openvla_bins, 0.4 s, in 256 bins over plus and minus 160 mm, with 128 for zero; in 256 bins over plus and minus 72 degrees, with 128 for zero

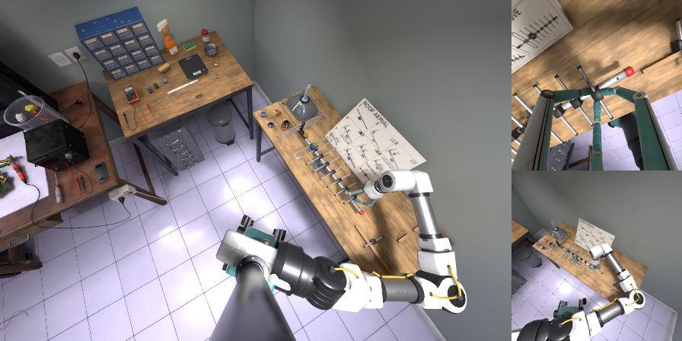R 508 136 939, -2 34 94, -52 80 -30, 19, tips 0 -16 198, 11 7 199, -15 10 199. Base. Camera 1034, -1 -36 -93

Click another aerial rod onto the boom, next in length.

128 132 138 128 128 128 25 128 128 128 128 128 128 128 128 128 128 128 128
